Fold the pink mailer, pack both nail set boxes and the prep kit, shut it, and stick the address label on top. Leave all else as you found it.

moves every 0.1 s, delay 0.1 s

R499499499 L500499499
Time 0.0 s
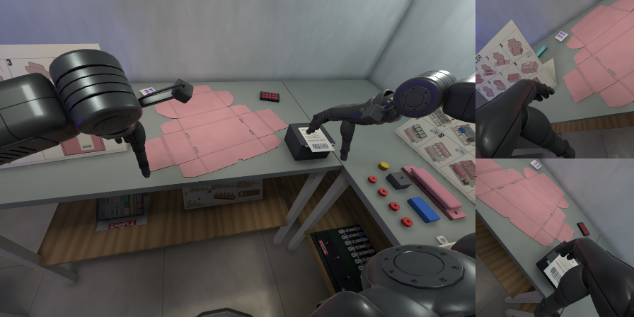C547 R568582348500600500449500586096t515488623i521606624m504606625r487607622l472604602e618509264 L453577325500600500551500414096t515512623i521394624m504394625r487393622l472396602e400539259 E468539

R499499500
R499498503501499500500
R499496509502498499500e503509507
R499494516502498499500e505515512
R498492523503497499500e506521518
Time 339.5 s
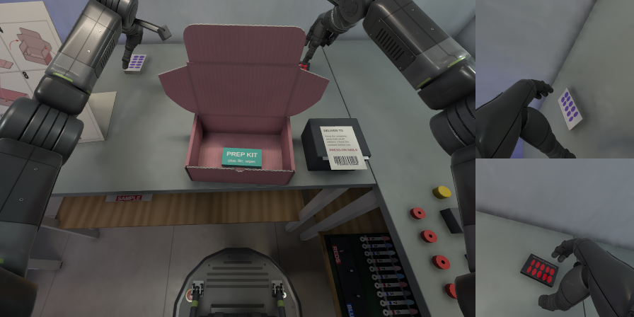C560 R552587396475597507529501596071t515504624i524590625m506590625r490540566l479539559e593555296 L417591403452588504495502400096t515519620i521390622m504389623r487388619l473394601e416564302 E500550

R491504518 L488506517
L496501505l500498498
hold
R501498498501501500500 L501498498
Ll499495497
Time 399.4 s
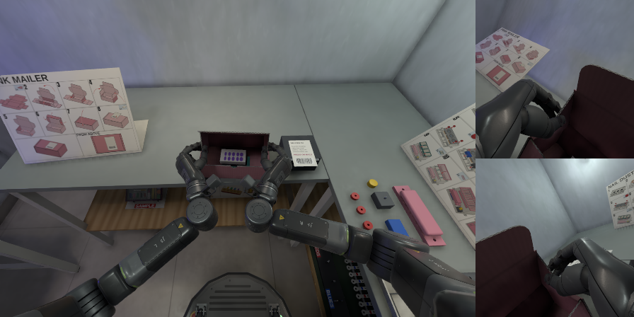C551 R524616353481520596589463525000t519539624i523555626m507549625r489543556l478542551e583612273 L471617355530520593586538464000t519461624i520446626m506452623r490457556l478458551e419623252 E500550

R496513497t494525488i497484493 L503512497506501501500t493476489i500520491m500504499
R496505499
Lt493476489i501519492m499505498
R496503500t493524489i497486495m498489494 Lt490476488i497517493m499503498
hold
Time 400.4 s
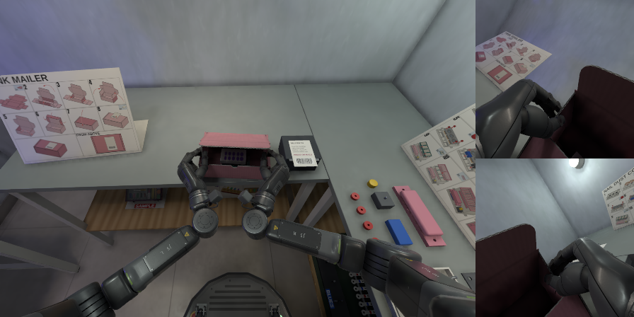C551 R524621351482511598589459521000t520539624i522555626m508549625r489543556l478542551e580615269 L471621354529512595586540469000t519461624i523445627m506451623r490457556l478458551e420624250 E500550

Ri498486494
Ri496487495m497491495
Lt488476488i495517493m500501500
hold
Rt490524488i497485494
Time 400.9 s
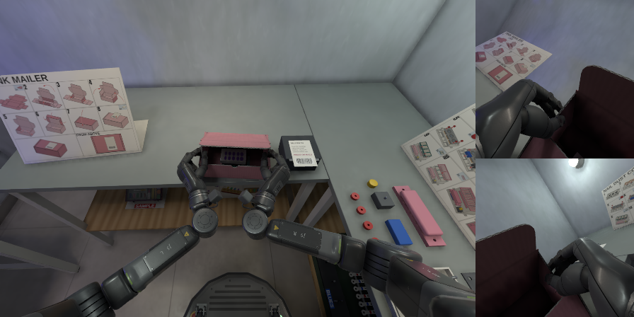C551 R524621351482511598589460521000t519540624i523556626m505548624r489543556l478542551e580615269 L471621354529512595586540469000t520461624i526446626m506452623r490457556l478458551e420624250 E500550

hold
Lm501500500
Rt489524488
R496498501497498499500 L505498502497502502500
R497492503493498500500 L504493504493502501500m500499501
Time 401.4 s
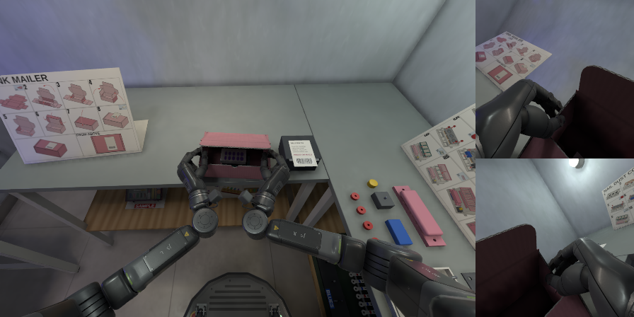C551 R524621351482512598589459521000t518540624i523557626m505548624r489543556l478542551e580615269 L471621354529512595586540469000t520461624i526445626m507451624r490457556l478458551e420624250 E500550

R497488505490497501500 L503488505491503501500
R498486505489497501500 L503487505490503501500
R498486505489497501500i498484493 L502487506490503501500
R498485506490497501500i497482492 L502486506489503501500t488477489i494515493m499509493
R498488504492497500500i498483493m501493496 L502489504492503501500i494516493m499508495
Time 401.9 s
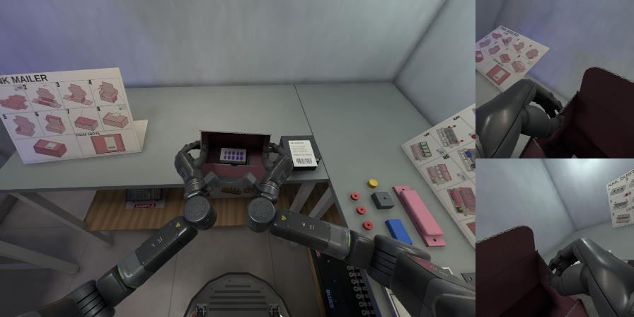C551 R525615353480527594590466529000t518539624i523556626m504548624r489543556l478542551e583613270 L470615356531527591586533461000t520461624i526446626m507450624r490457556l478458551e419623251 E500550

R498494502i498483492 L503495502496502501500
R497498500 L503499501i496518492
Rt489525487i496488495m499493497
Li496517492m498507496
R496500500 Lt487474487i493513494m499503498
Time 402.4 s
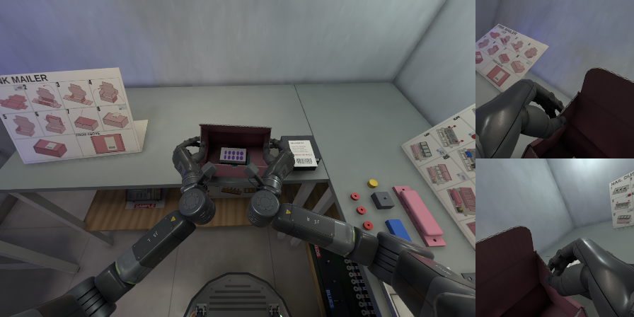C551 R525612354479532592589468531000t518539624i524555626m506549625r489543556l478542551e584612271 L470612357532532589586531459000t521463624i529447626m506454622r490457556l478458551e419623253 E500550

Ri497483493
Rt494513495i499491497m500496498 Lt494487495i495506498m500501500
Rt501500500i499500500m500499500 Lt502501500i501501500m500502499
Rt500499500i499501500m500501500 Lt502502500i502500500m500501499
Rt499498500i500502500m500502500 Lt500503500i502500499m500499499
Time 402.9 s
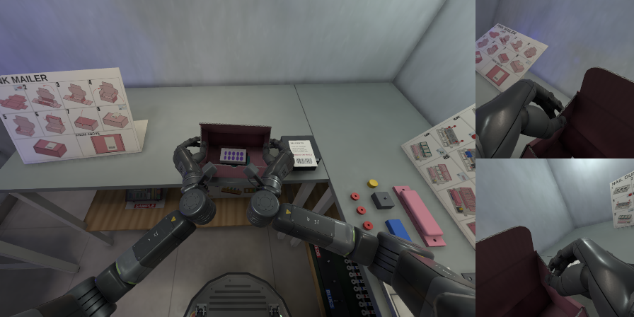C551 R525612354478532592589468532000t519538624i523557626m506550625r489543556l478542551e584612271 L471612356532532589585531458000t522464624i527445626m506453622r490457556l478458551e420623253 E500550

Rt499498500i500501500m500503500 Lt499502500i502499499m500497500
Rt499497499i500501499m500503499 Lt499503500i501499499m500497500
Rt499492500i500506499m500513500r500498504l501498502 Lt497508500i500490499m501488502r500502504l500502502
Rt498489500i500511498m500515500l500499503 Lt496511500i498484499m501482503l501503503
Ri500510498r500498507l501498505 Lt495507500i495485499r500502507l500502505
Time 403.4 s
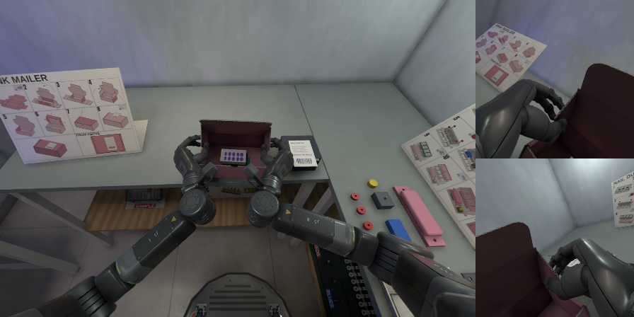C551 R524612354477532592589468533015t517532624i523565626m506559625r490542558l478541552e584612271 L471613357533532589585532457014t520471624i530438625m506445623r490458558l478460552e419623253 E500550

Rt498495500i500504499m500506500r500500504l500499503 Lt497502500i496493500m500491502r500500504
Ri500499500r500500504 Lt498499500i496501501r500500504l500500502
Ri500497501l500500502 Lt499499500i498504500l501500502
Rr500500502 Li499504500m500499500r500500502
Rr500500502 Lr500500502
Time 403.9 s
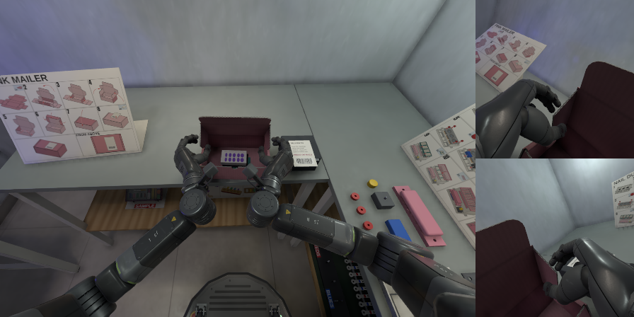C551 R524613354477532592589468533029t515525624i523569625m506568625r490541564l478540557e584612271 L471613357533532589584532457028t516475624i524430625m507433625r490459564l479461557e419623253 E500550

Rl501500502 Ll500500502
Rr500499501 Lr500501501
hold
Rl500499501
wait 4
L500500500
hold
hold
hold
R503496490e505499498 L497496490
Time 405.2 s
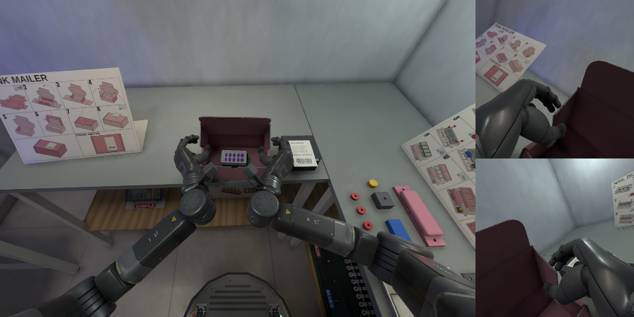C551 R524613354477532592589468533029t515525624i523569625m506568625r490540566l478539560e584612271 L471613357533532589584532457028t516475624i524432625m507432625r490460566l479461559e419623253 E500550

R506492479e510499494 L493492480
R508490474e513499490 L490489475
R512489476e515498489 L486489477
R524489484e524493488 L474489485
R533490492e532487488 L466489495
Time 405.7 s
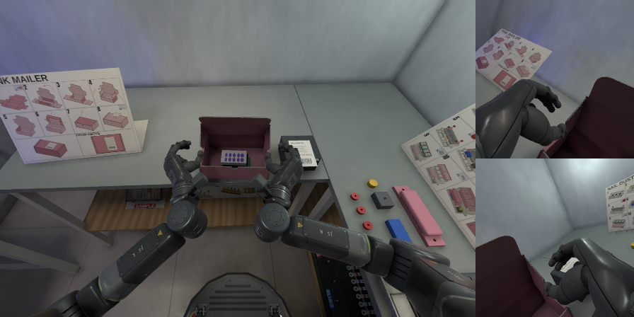C551 R529608343477532592589468533029t515525624i523569625m506568625r490540566l478539560e589612268 L465609347533532589584532457028t516475624i524432625m507432625r490460566l479461559e414622247 E500550

R523493497 L477492500
R509497500 L491497501
hold
hold
hold
hold
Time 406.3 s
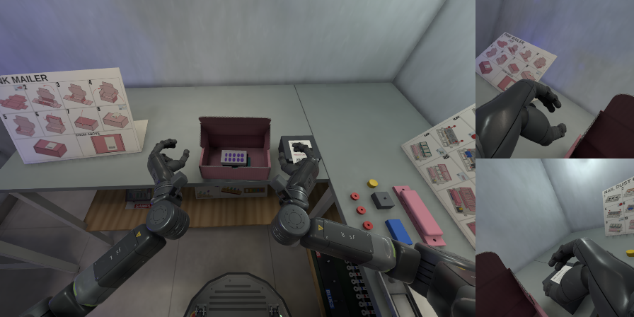C551 R537606342477532592589468533029t515525624i523569625m506568625r490540566l478539560e598608264 L457606346533532589584532457028t516475624i524432625m507432625r490460566l479461559e405619244 E500550

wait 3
R497480503496497494500t500496500i500504500m500504500 Lt499506500i500494500m500494500
R495460506493493488500e506484520 L500500501499501501500t499511500i500488500m500488500
R494452506493491485500e508477526 L499501506493507505500t500516500i500484500m500484500
R493453506495490483500e507476526 L498503512488514509500t500518500i500483500m500483500
R489454506497489482500e504475527 L497503515485518511500t500518500i500483500m500483500
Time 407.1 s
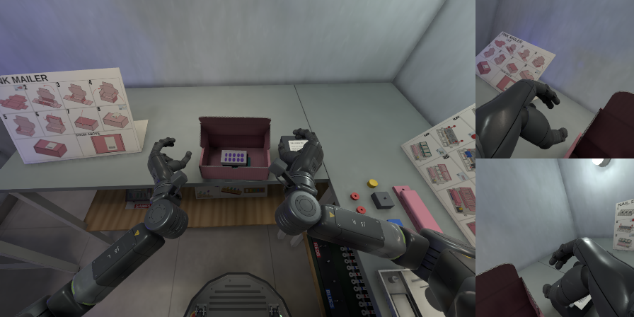C551 R535593343475543587580459543036t515521624i523572625m506572625r490540566l478539560e600602271 L457607347535537586582533452049t515485624i524421625m507421625r490460566l479461559e402617245 E500550

R483459506497488482500e499476528 L498504515484518511500t500513500i500488500m500487500
R473470506495486481500e491479530 L499503515484518511500i500493500
R462482506494484481500e483481531 L499504515484518511500
R456492506493483480500e479482530 L499504515484518511500
R454497506493482479500e478481528 L499503515484518511500
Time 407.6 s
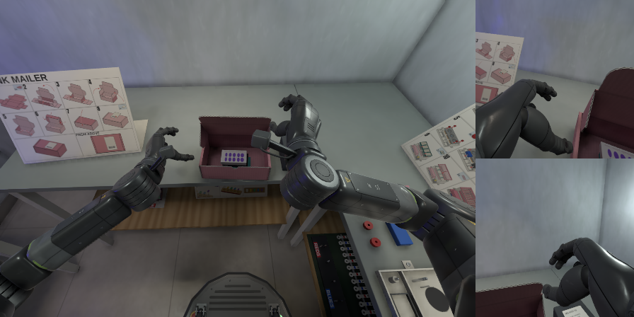C551 R523576346473559576550441564036t515521624i523573625m506572625r490540566l478539560e597590287 L457610354548566557554529421086t515504625i524403625m507403626r490460566l479461559e386601259 E500550

R454501506493481478500e478479526 L499503515484518511500
R457504507494482478500e479479524 L500504514484518511500
R469508509496488486500 L501504514484518511500
R481512510 L503505514485517511500
R491515511 L510505511488514509500
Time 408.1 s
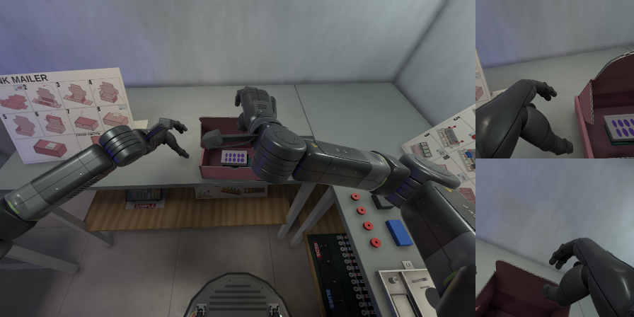C551 R501578350478577560505439579036t515521624i523573625m506572625r490540566l478539560e586581300 L457614361545588518519511402086t515504625i524402625m507402625r490460566l479461559e382584274 E500550

R495515511 L518508507491510506500
R499509506 L524511502496505503500
R500503501 L526514499
L519516498
L510517498
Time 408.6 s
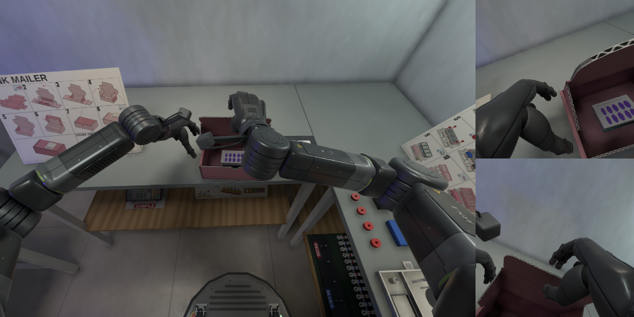C551 R498584354477577560505440580036t515521624i523573625m506572625r490540566l478539560e584584299 L466620363537593500503499400086t515504625i524402625m507402625r490460566l479461559e390584285 E500550

L503516499500500500500
L501513499
L501512497
hold
L503511497t496497500
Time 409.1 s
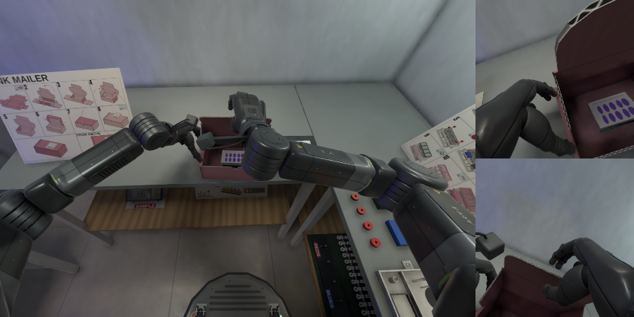C551 R498584355477577560505439579036t515521624i523573625m506572625r490540566l478539560e584584299 L468625364538592499503498400089t518506624i524402625m507402625r490460566l479461559e393587286 E500550

Lt496496500
Lt495495501
Lt495495501
R502499500 Lt494494501
R502498500 Li500501500
Lt494494501
Lt494493501i500501500
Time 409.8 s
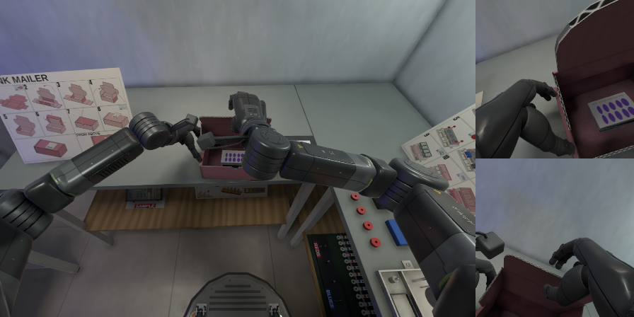C551 R498584355477577560505439579036t515521624i523573625m506572625r490540566l478539560e584584299 L468625364538592499503498400089t517506624i524402625m507402625r490460566l479461559e393587286 E500550

Lt493493501
Lt493492501
Rt500505500i500495500m500495500
Lt493492500
Rt500505500i500495500 Lt493491500
Rt500504500i500495500m500495500
R501500501t500504500i500495500 Lt492491501
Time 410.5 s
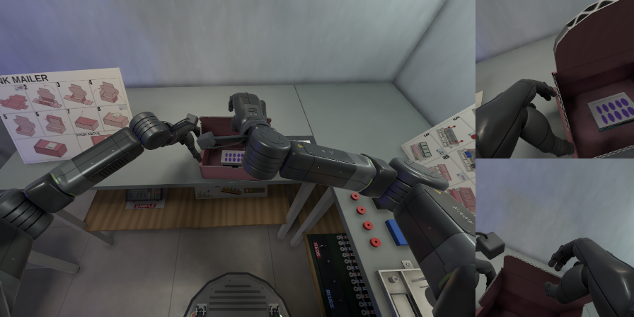C551 R498584355477577560505439579026t515526624i523567625m506568625r490540566l478539560e584584300 L468625364538592499503497400089t516506624i523402625m507402625r490460566l479461559e393587286 E500550

Ri500495500m500495500 Lt492490501i501502501
Rt500504500i500495500m500495500 Li501503501
Rt500504500i500495500m500495500 Lt492490501
Rt500504500i500495500m500495500 Lt492489501
Rt500504500i500495500m500495500
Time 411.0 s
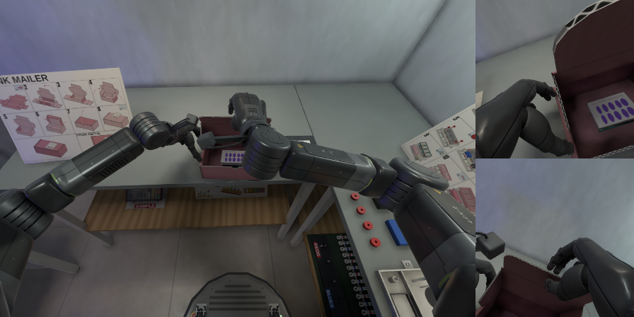C551 R498584355477577560505439579013t515532624i523559626m506560625r490540566l478539560e584584300 L468625364538592499503497400088t516505624i523402625m507402625r490460566l479461559e393587286 E500550

Rt500504500i500494500m500495500 Li501503500
Rt500504500i500494500m500495500
Rt500504500i500495500m500495500 Lt492488501
Rt500505500m500496500 Lt492488501i501503501
Rt500503499i500497499m500499499
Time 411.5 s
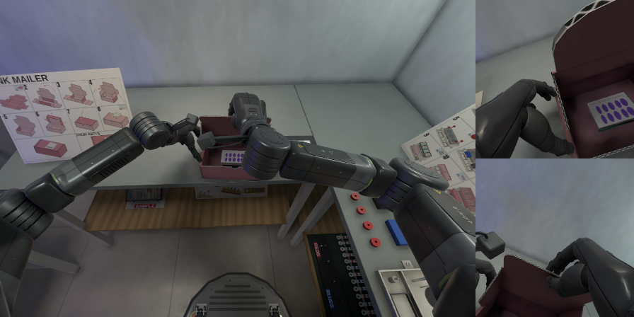C551 R498584355477577560505439579001t515537625i524552626m506552626r490540566l478539560e584584300 L468625364538592499503497400088t515505624i524402625m507402625r490460566l479461559e393587286 E500550

Rt500509497i499495498m500497498r500500498l501501498
Rt501514494i498492496m499494496r500500497 Lt491488501
Rt501515494l501501497 Lt491487501
Rt501515494i497491496m499493496r500500497 Li500503500
R501500499505500500500r500500497l501500498
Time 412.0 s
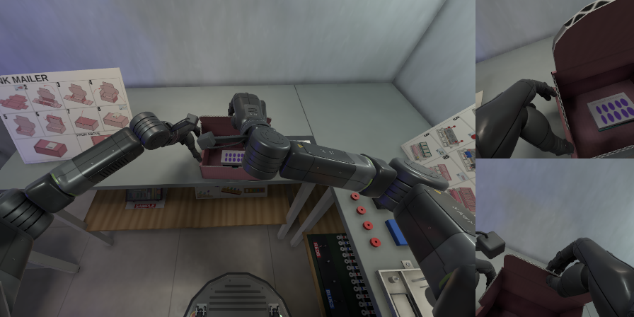C551 R498584355477577560505439579000t515538624i524551625m506552625r490540563l479540557e584584300 L468625364538592499504497400087t515505624i524403626m507402625r490460566l479461559e393587286 E500550

R501503496514500499500m500493497l500500498
R501505494520500499500r500500497l500500498e507512490
R501505494523500500500e506513489 Lt492486501
R501506496523500500500t501514495i498490496r500501497l500501498e505514489
R501507497523500499500e503513490
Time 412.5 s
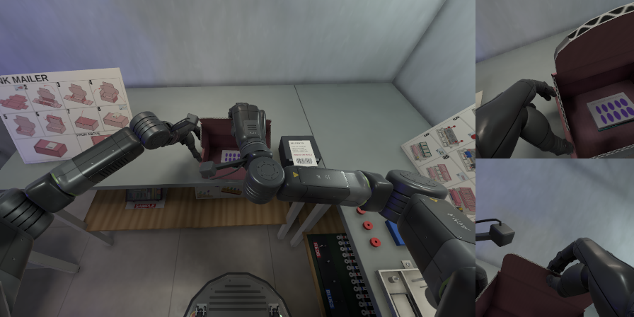C551 R498585353478555580504418557000t516539624i523552626m507552625r490540559l479540554e586588296 L468625364538592499503497400087t515504624i524403625m507402625r490460566l479461559e393587286 E500550

R501508498522500499500e501511491 Lt492486500
R501510499522500499500i497489496r500501498l500501498e499511492 Li499503501
R501513499523500499500e496511493
R500518498523500499500e493511494 L500512499
R500523499523500499500t500513496r500502499e489511496 Li500503501
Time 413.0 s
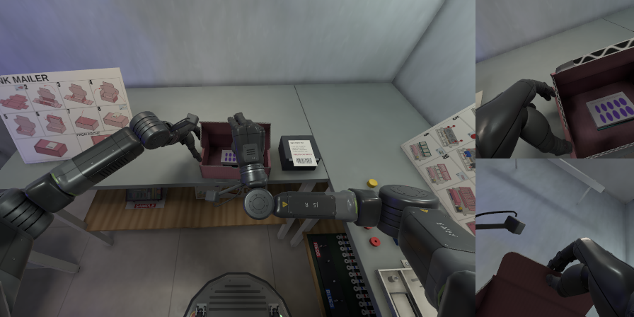C551 R498587352479518596502402519000t516540623i525555627m507552625r490541556l478542551e586595292 L468625364538592499503497400085t514503624i523403625m507402625r490460566l479461559e393587287 E500550

R500526503522501499500e485511498
R500530508522501499500e479511500 Lt494489501
R500531512521500499500t500510496i496485494m498491495
R499529516519500498500 Lt494494501
R498527519515500499500 Lt502505500
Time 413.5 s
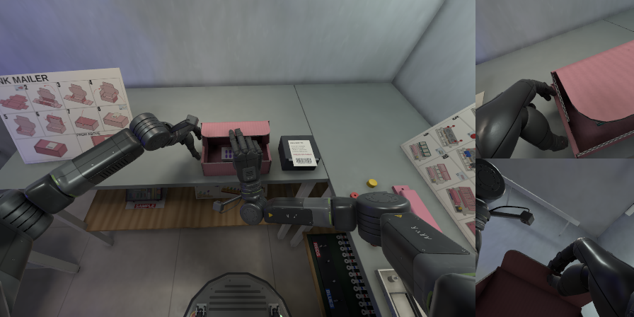C551 R498599352479478595500403477000t515540623i524553626m506553625r490543556l478542551e577600291 L468625365538593501504500400077t509493625i524400625m507402625r490460566l479461559e393587286 E500550

R499519517509500500500t502512496 Lt506510500
R499509510 Lt506510499i499509501
R500502505500501500500t503515495i498490496
R500501503 Li499506501
Lt502496501m499503500r500500499l500500499
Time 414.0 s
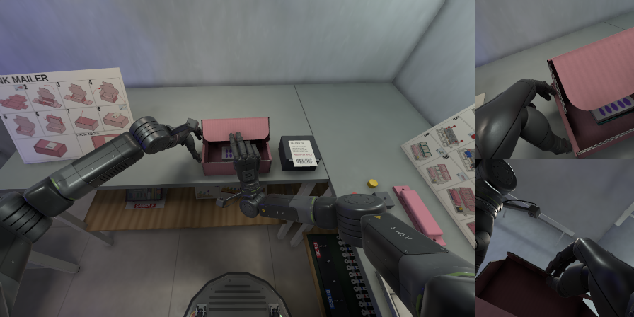C551 R498605356479466592499406465000t515538624i524551625m505551624r490543556l478542551e567603291 L468625365538593503504502400087t513503625i525399624m507402625r490460566l479461559e392588285 E500550

Lt502491501i499508502m499505500r500500497l501500497
Lt502494501i499507502m500504500
Rm500494497 Lt501498500m500501500r500500497l501499497
Lt501501500i499506501m500498500r500500497
Lt501502500r500499498l500499499
Lt502503500m500498500
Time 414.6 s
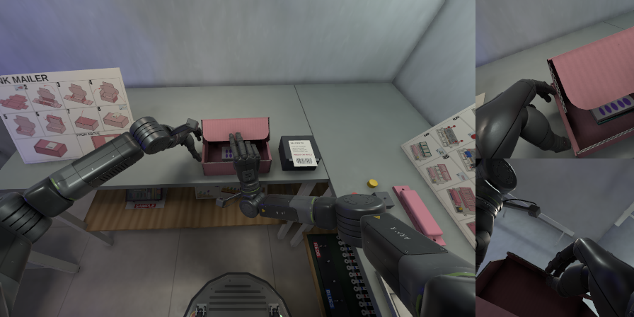C551 R498605356479466592499406465000t515538624i524551625m505552625r490543556l478542551e567603291 L468626364538593503504502400082t513499625i525399625m506405625r490460561l479460555e392588285 E500550

Li499505501r500499501l500500501
hold
Lm500499500r500500502l500501502
Lt501502500
Lr500501502
Ll500500501
Lt502499500i499506502m500501500
Lt502497500i498507502m500502500r499499498l500499499
Lt502496500r500500497l501499498
R499497499498500500500 Lr500500497
R499493491496500500500t504516495i496490496 Lt501499500r500499498l500500498
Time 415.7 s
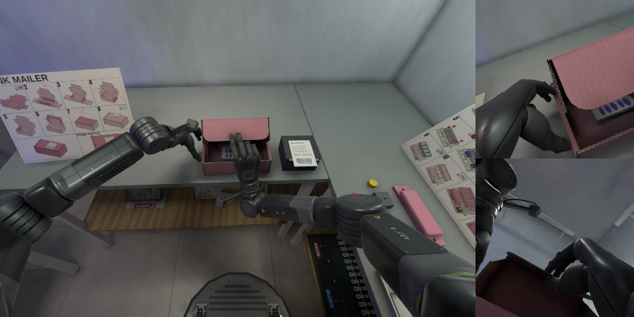C551 R498605356479466592499406465000t515538624i524551625m505551625r490543556l478542551e567603291 L468626364538593503504502400082t514499625i525398625m506405625r490459562l479460556e392588285 E500550

R499489485493500500500 Lt502501500i499506501m500499500
R499488483489500500500
R500489487490500501500 Lt502502500r500500501l500500501
R500494493495500501500 Li499505501m500499500r500501502l501500502
hold
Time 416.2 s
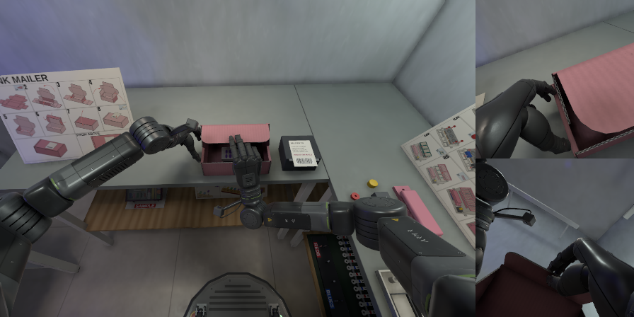C551 R498601348479479595499402478000t515539624i522552626m505552625r490543556l478542551e576602289 L468626364538593503503502400084t512500625i525399624m506404626r490459561l478460555e392588285 E500550

Lt503502500r500501502
Ll500501501
R500498501t502507498i499494498m500497499
R500497501t500499500i500499500m500499500 Lr500500501l500500501
R500496501i500501500m500501500 Lm500499500
R500495502t500499500i500501500m500502500
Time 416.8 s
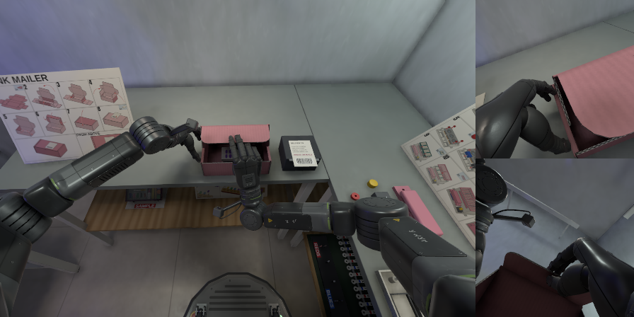C551 R498600348479479596499402479000t515538624i523552626m505552625r490543556l478542551e577602288 L468626364538593503504502400084t512501625i525399624m506404626r490460564l479461557e392588285 E500550

R501494502t501499500i500503500m500503500
R501494501t501498500i500503500m500503500
R501495501t501491500i500513500m500509500r500498504l501498502 L502505498r500500501
R501495501t500487500i500517500m500514500l501498503 L501500498
R503496497t500484500i500517499m501517500r500498507l501498506 L500494498
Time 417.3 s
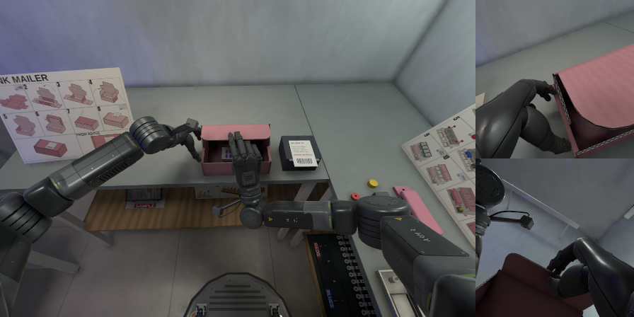C551 R497598348479479596499402479009t515534625i523558626m505557625r490543556l478541551e578602289 L468626364538593503503502400085t513501625i526399624m506403626r490460564l479460558e392588285 E500550

R504498488t500483500i501516499m501518500 L500490500497499500500
R505500481t500482500i501516500m501518500r500499504e507500496 L499487503498496500500
R506500479t500482500i501517500m500518500r500500502l500500502e508501496 L499487506499494500500t500502500i499500500r500500501l500500501
R505500484i500512500m500513500r500500502l500500502e506501496 L500490506500495500500e503495506
R502500492r500500502 Li500499500
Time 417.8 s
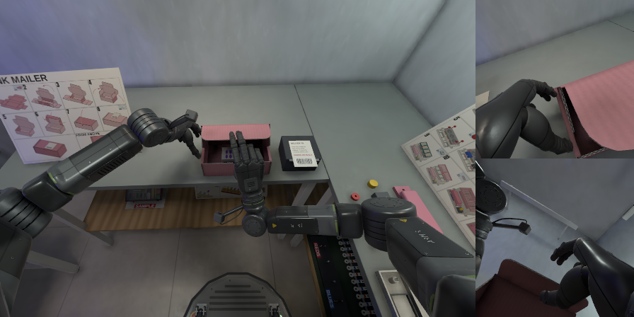C551 R499597342479480596499402479063t515507625i524586626m506585625r490540564l479539558e581602287 L467621365538593502508498400084t515503625i524403625m506403626r490460565l479460558e393586286 E500550

R501499498500500500500 Ll500501501
R500500499
hold
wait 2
R500499498
L501499498
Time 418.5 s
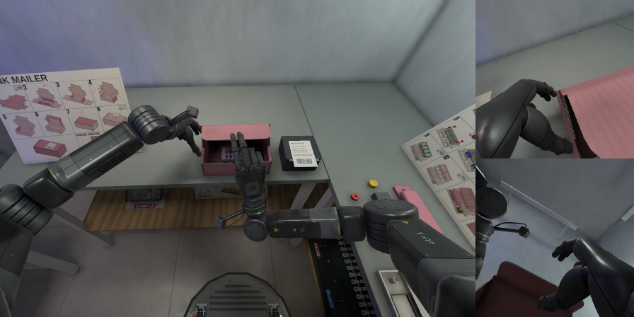C551 R499598340479480596499402479076t515501625i523592626m506592625r490540566l479539559e581602286 L467620366538593502510498401086t515504625i524402625m506403626r490460566l478461560e393585287 E500550

hold
hold
hold
R501478501487501498500 L503504500500499501500
R501459503473501496500 L505509500
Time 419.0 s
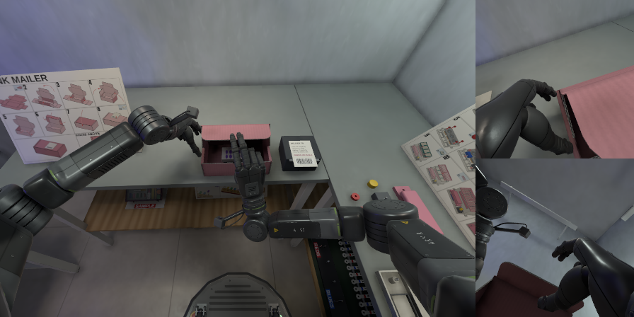C551 R499597340480483596499402482076t515501625i523592626m506592625r490540566l479539559e581602286 L467621366537593503510499401086t515504625i524402625m506403626r490460566l478461560e393585287 E500550

R500463505468500495500e522482505 L505511499
R499477510467499494500e511482510 L503510498
R498487514467500494500e504483513 L500510499
R498491517467500495500e498480517 L500512499
R497494518467500495500e494477521 L501512498t499498500
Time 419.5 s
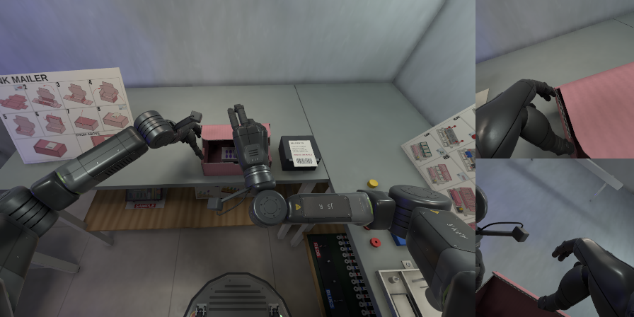C551 R499585346482542589491409541076t515501625i523592626m506592625r490540566l479539559e590593290 L468625367537593503511498401088t517506624i524402625m506403626r490460566l478461560e395587287 E500550

R498495519466500494500e491474523 Lt497497500
R498495519466500494500e488471523 Lt496496500
R498496520466500495500e485470522 Lt495495500
R498503521466500495500e483473520 Li500501500
R498510523466500494500 Lt494494501
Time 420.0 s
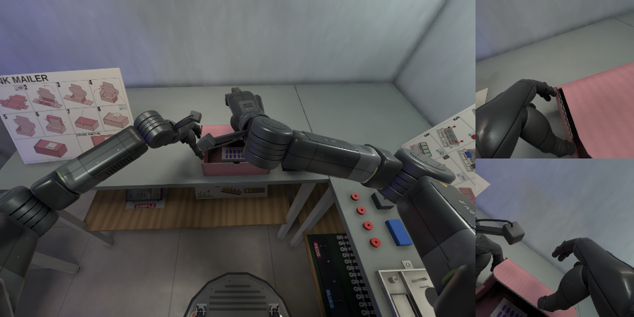C551 R498585355488587548484451586076t515501625i523592626m506592625r490540566l479539559e584579302 L468625367538593502511497401089t518506624i524402625m506403626r490460566l478461560e395587288 E500550

R498516524466500494500
R498519523468500495500 Lt494494501
R498520511482500498500 Lt493493501i500502500
R500519498498500501500 Lt493492501
R502519490508500502500 Lt492491501
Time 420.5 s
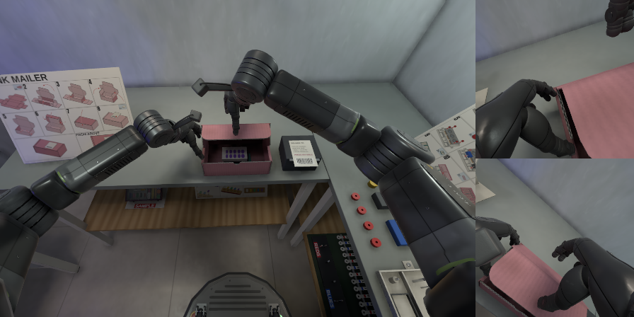C551 R497595362494600502482497598076t515501625i523592626m506592625r490540566l479539559e574571308 L468625367538592502511497401089t517507624i524402625m506403626r490460566l478461560e395587287 E500550

R503518487511500502500 Li500502501
R502519490509500502500 L502511497t492490501
R501520494506500501500e508512492
R501521499501500500500t500501500 Lt492490501
R500521503498500500500
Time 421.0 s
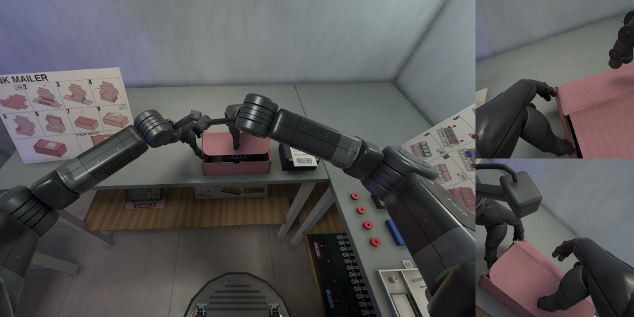C551 R497605359492598516482483597077t515500625i523592626m506592625r490540566l479539559e579580304 L468625367538593502511497401088t516506624i523402625m506403626r490460566l478461560e395587288 E500550

R500522506498500500500
R500520508499500500500t499503500 L501511498502500501500t491490501i500503501
R500518510501500500500 Lt491489501
R500518511503500500500t499505500
R501512508503500501500t499507500 Li500503500
